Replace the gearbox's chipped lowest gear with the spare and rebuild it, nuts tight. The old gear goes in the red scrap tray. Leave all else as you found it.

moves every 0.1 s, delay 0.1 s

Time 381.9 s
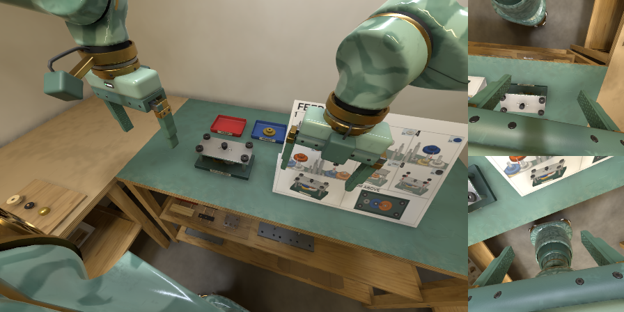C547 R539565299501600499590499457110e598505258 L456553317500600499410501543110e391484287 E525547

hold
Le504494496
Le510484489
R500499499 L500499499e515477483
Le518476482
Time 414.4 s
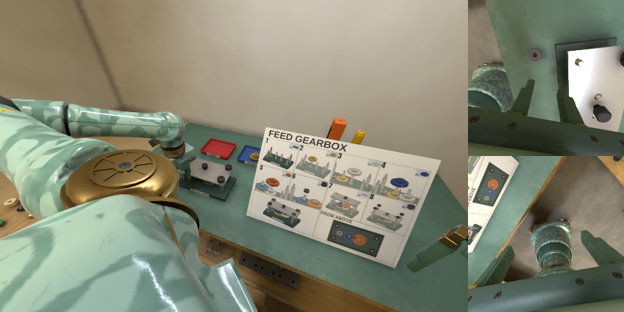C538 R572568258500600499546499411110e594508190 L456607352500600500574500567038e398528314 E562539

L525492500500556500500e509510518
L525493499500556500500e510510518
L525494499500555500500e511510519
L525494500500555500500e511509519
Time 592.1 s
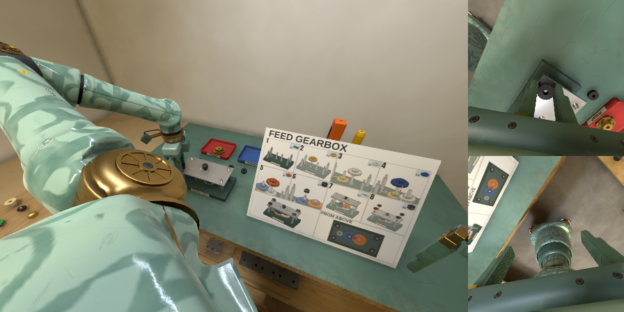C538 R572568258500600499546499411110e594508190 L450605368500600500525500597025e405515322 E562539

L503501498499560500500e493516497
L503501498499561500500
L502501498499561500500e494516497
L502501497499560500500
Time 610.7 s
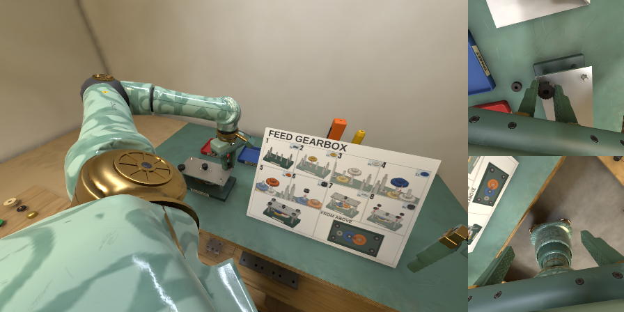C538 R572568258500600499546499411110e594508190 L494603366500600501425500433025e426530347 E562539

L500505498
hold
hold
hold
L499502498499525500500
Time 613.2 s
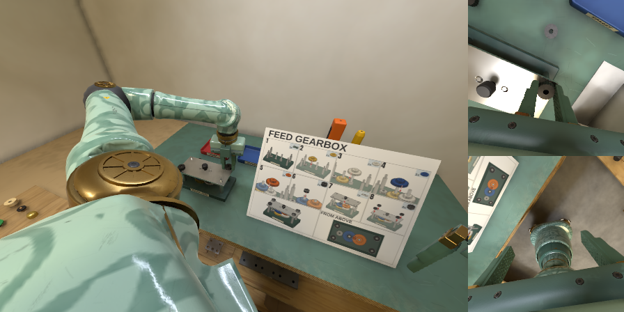C538 R572568258500600499546499411110e594508190 L494605367501600501596499470025e426534347 E562539

L499502498499561501500
L499502498499561501500
L499502498500557501500
L499502498500541501500
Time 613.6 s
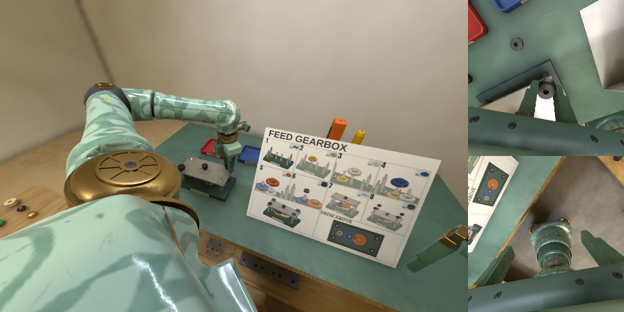C538 R572568258500600499546499411110e594508190 L494605367501600500526500403025e426535347 E562539

L499502498500524501510
L499502498500511501500
hold
hold
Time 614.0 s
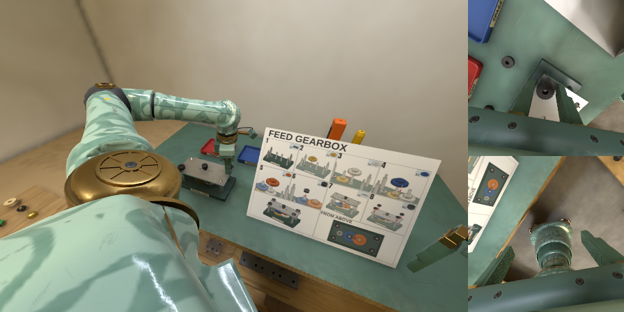C538 R572568258500600499546499411110e594508190 L494605366500600500495500400035e426535347 E562539

hold
hold
L500499500500475500500
L500499500500450500500e501502501
L500499500500441499500
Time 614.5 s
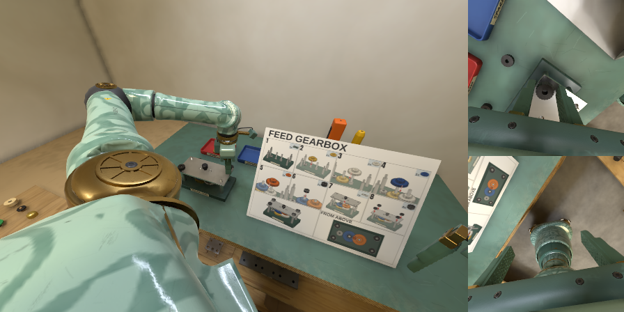C538 R572568258500600499546499411110e594508190 L494605366500600500520500402035e426535347 E562539

L500499500500441499500
L499499500500441500500
L499499500500440500500
L500500499501440500500e499501500
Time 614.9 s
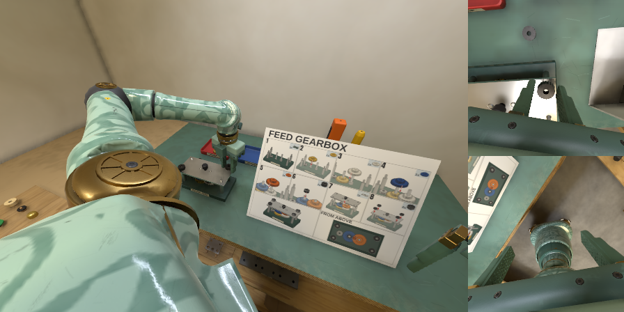C538 R572568258500600499546499411110e594508190 L494605366500600500583500444035e426534347 E562539

L500500499501440500500
L500499500500441500500
L499499500500441499500
L499499499500440499500
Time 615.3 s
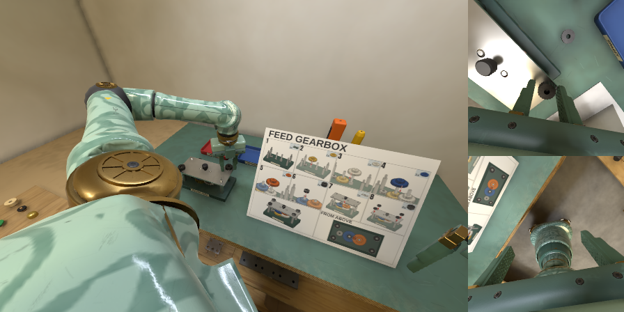C538 R572568258500600499546499411110e594508190 L494605366500600500595500530035e426534347 E562539

L499499499500440500500
L500499500500440500500e502500501
L500500500500441500500
L500500499500441499500
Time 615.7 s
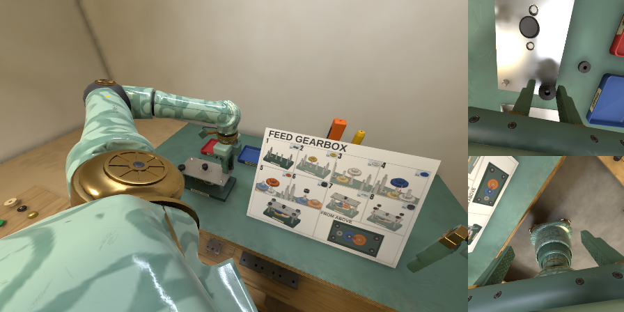C538 R572568258500600499546499411110e594508190 L494605366500600500535500594035e426533347 E562539

L500499499500440499500
L500499500500440500500e499501500
L500499500500440500500
L500499500500440500500
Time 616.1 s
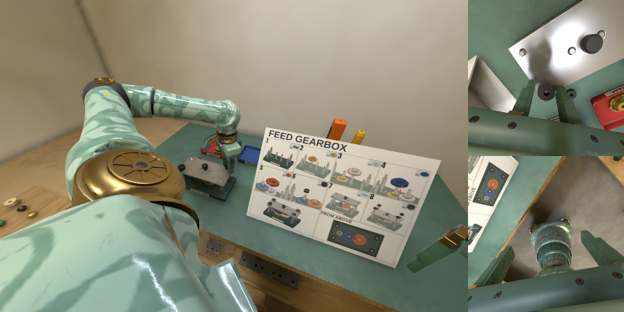C538 R572568258500600499546499411110e594508190 L494605366500600500440500580035e426532347 E562539

L500500499500443500500
L500500499500459500500
L500499500500476499465
L500499500500489499500
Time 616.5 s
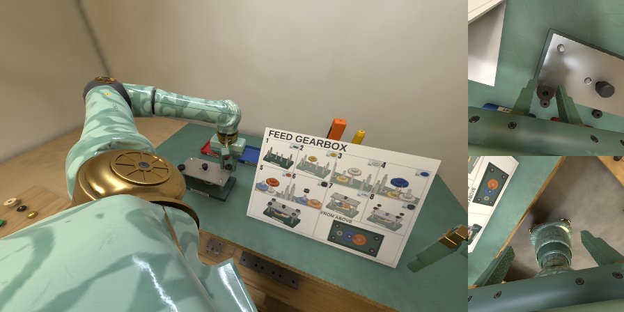C538 R572568258500600499546499411110e594508190 L494605366499600500403500524035e427532347 E562539

hold
hold
L499500500500505500500
L499500500500525500500
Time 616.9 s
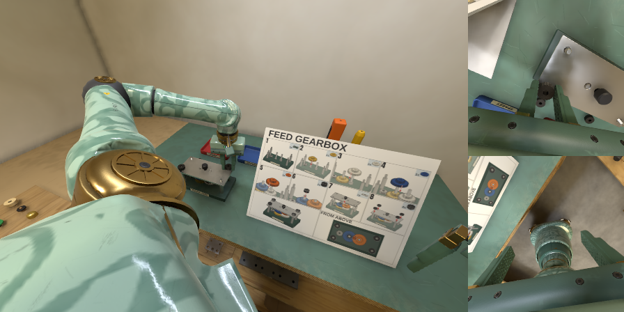C538 R572568258500600499546499411110e594508190 L494605366500600500401500516025e427531347 E562539

L499500499500547500500e500504500
L499500499500558501500
L499500499500560501500
L500500499500560501500
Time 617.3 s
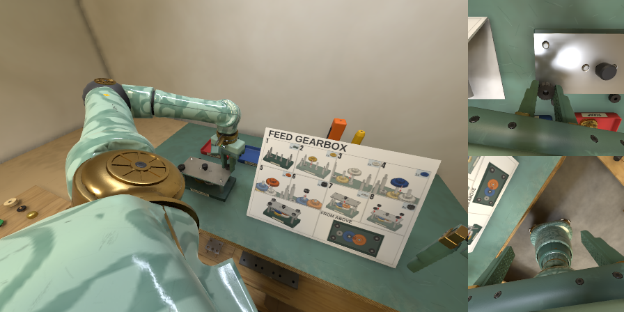C538 R572568258500600499546499411110e594508190 L494605366500600500426500567025e426532347 E562539

L500500499500559501500
L500500499500560500500e500503500
L500500498500560500500
L500500498500560501500
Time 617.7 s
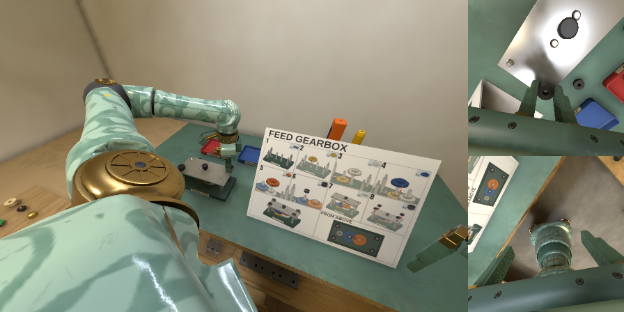C538 R572568258500600499546499411110e594508190 L494605367500600500507500600025e426533347 E562539

L500500498500560501500
L500500498500560500500e500503500
L500500497499560500500
L500500497499560501500
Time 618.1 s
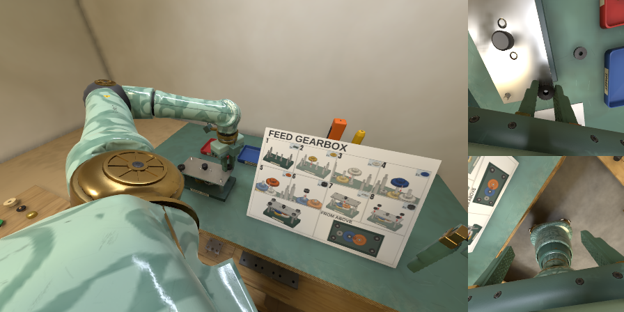C538 R572568258500600499546499411110e594508190 L494605367500600500588500547025e426533347 E562539

L499500497500560501500
L499500497500560501500e499504500
L499500497499560501500
L499500497499559501500
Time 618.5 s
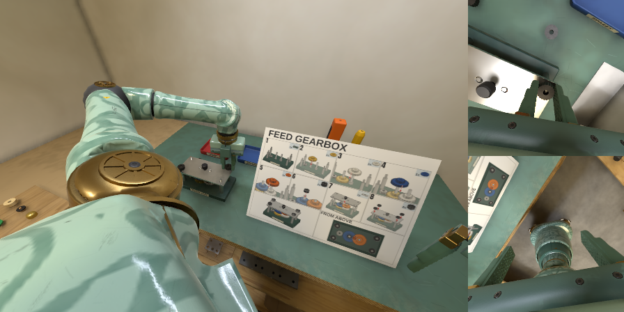C538 R572568258500600499546499411110e594508190 L494605367500600501592500460025e426535347 E562539

L498500497500560501500
L498500497500560501500
L498500497500557501500
L498500498500541501500
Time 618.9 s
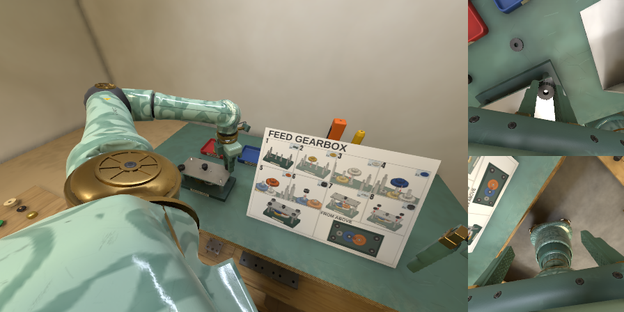C538 R572568258500600499546499411110e594508190 L495605367501600500537500407025e426535347 E562539

L498500498500524501510
L498500498500511501500
hold
hold
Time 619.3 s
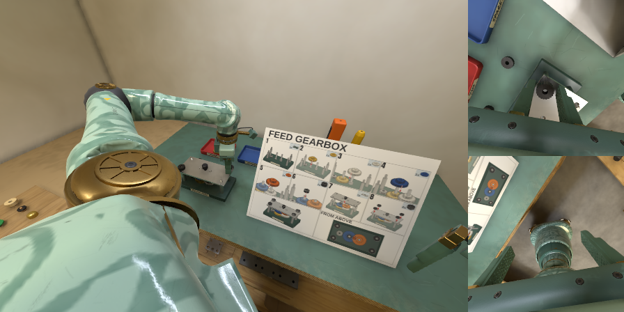C538 R572568258500600499546499411110e594508190 L494605366501600500495500400035e426535347 E562539

hold
hold
L499499500500475500500e500503500
L499499500500450500500
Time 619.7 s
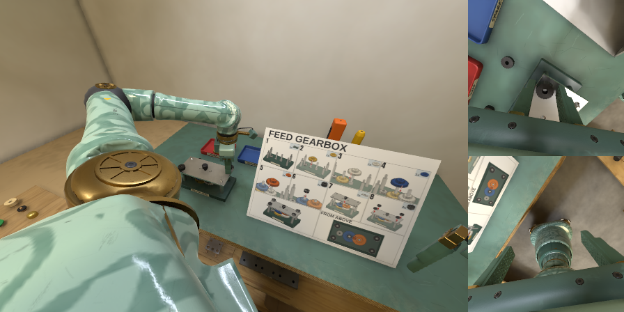C538 R572568258500600499546499411110e594508190 L494605366500600500495500400035e426535347 E562539

L500500500500441500500
L500500499500441500500
L500499499500441500500
L500499500501440500500e499501500
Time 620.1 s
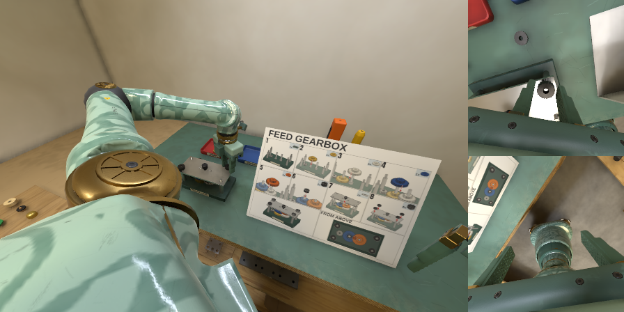C538 R572567258500600499546499411110e594508190 L494605366500600500569500427035e426534347 E562539

L500500500501440500500
L500500499500440499500
L499500499500440499500
L499499500500441500500
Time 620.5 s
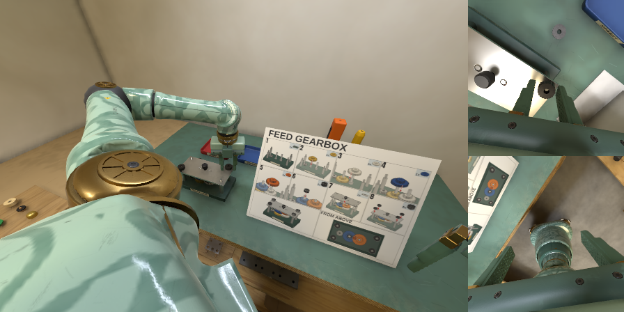C538 R572567258500600499546499411110e594508190 L494605366500600500600500509035e426534347 E562539

L500499500500441500500
L500499500500440500500e499501500
L500499500500440500500
L500500499500441500500
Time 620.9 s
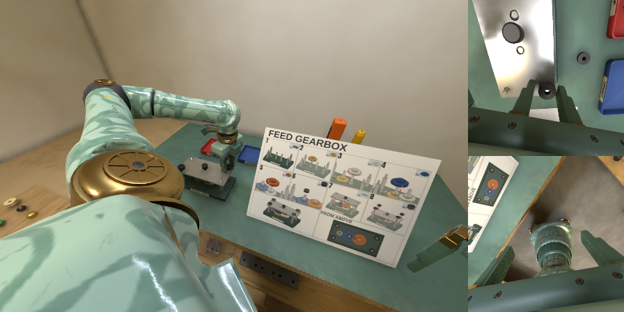C538 R572568258500600499546499411110e594508190 L494605366500600500555500583035e426533347 E562539

L500500499500441500500
L500500500501440500500
L499500500501440500500
L500499499500440499500e500501500
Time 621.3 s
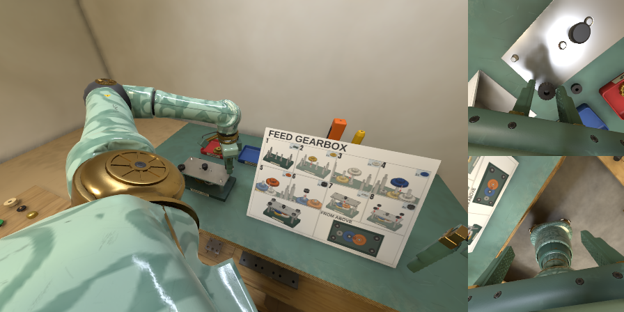C538 R572568258500600499546499411110e594508190 L494605366500600500469500595035e427532347 E562539

L500499500500440499500
L500499500500444499500
L499500499500459500500
L500500499500476500465
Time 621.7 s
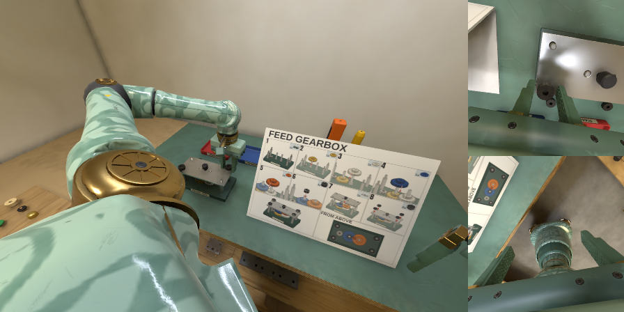C538 R572568258500600499546499411110e594508190 L494605366500600500405500530035e427532347 E562539

L500499500500489500500
hold
hold
L499499500500505500500
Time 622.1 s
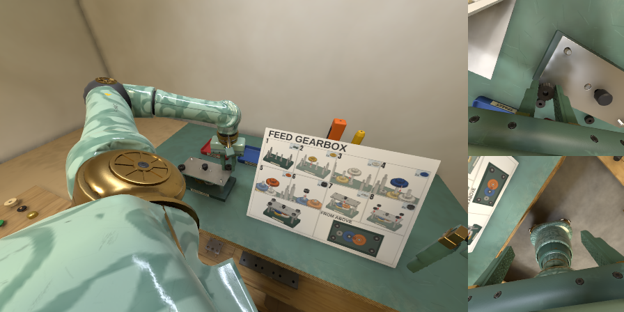C538 R572568258500600499546499411110e594508190 L494605366500600500401500515025e427532347 E562539

L499499500500525500500
L499499500500547500500
L499499500500558500500e498504499
L500499500500560500500
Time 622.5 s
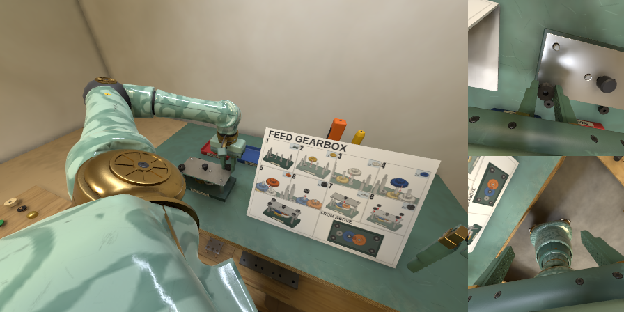C538 R572568258500600499546499411110e594508190 L494606366500600500413500549025e427532347 E562539

L500499500500560500500
L500499499500560501500
L500499499500559501500
L501499499500560500500
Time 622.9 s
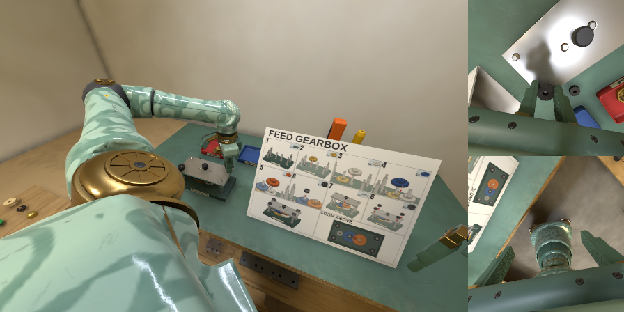C538 R572567258500600499546499411110e594508190 L494605366500600500485500599025e426532347 E562539

L501499498500560500500
L501499498500560500500e499505500
L501499497500560500500
L500499497500560501500
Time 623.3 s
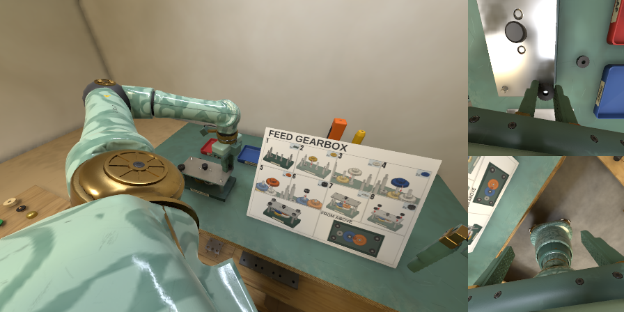C538 R572568258500600499546499411110e594508190 L494605367500600500568500574025e426533347 E562539

L500499496500560501500
L500499496499560501500
L499499496499560501500
L499499496499560501500
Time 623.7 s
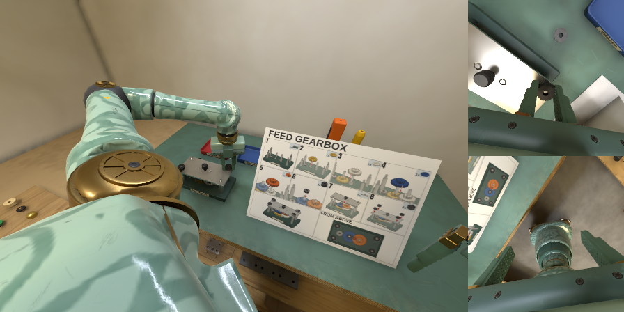C539 R572568258500600499546499411110e594508190 L494605367500600501600500493025e426534347 E562539

L498499496499560501500e500503500
L498499496499560501500e500504500
L498499496500559502500e499503500
L497499497500557502500e499503500
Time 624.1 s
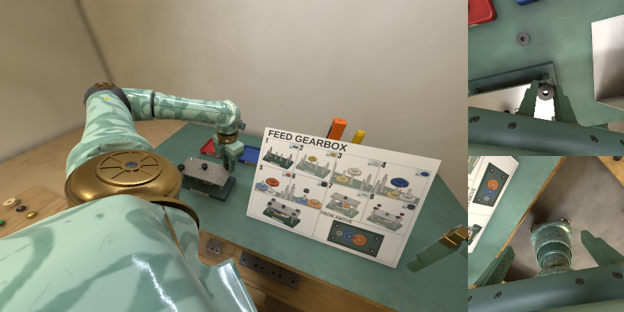C538 R572568258500600499546499411110e594508190 L495605367501600500557500417025e426534347 E562539

L497499497500542501500
L497499498500524501510
L497499498500511501500
hold
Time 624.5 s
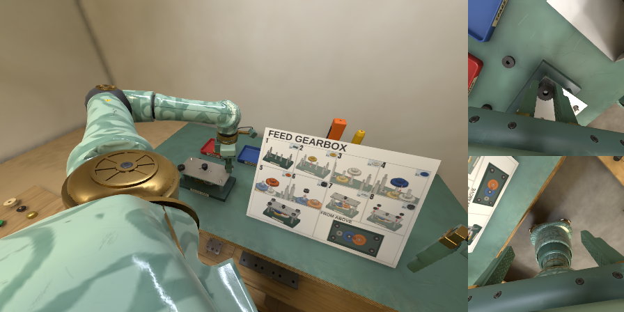C538 R572568258500600499546499411110e594508190 L495605366501600500497500400025e426536347 E562539

hold
hold
hold
hold
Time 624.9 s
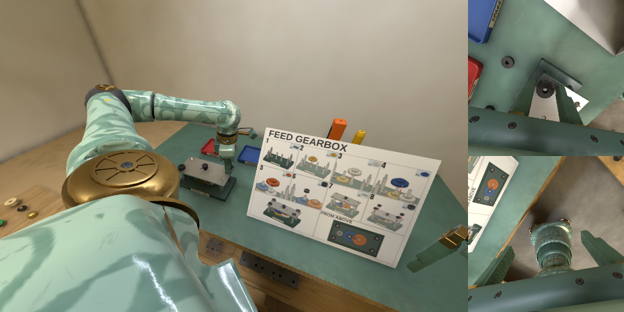C538 R572568258500600499546499411110e594508190 L494605366500600500494500400035e426535347 E562539

L500500499500476500500
L500500500500452500500
L500499500500443500500
L499499500500443499500
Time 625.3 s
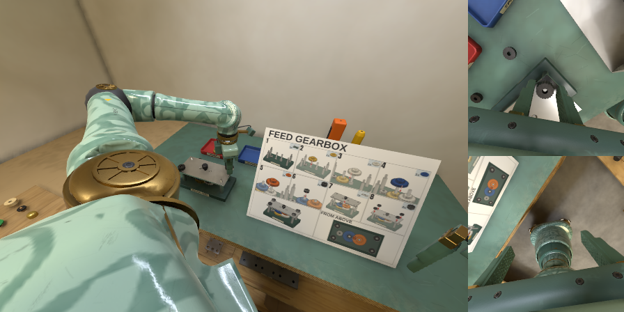C538 R572568258500600499546499411110e594508190 L494606366500600500529500404035e426535347 E562539

L499500499501443499500
L499500499500443500500e500501500
L500499500500442500500
L500499500500442500500
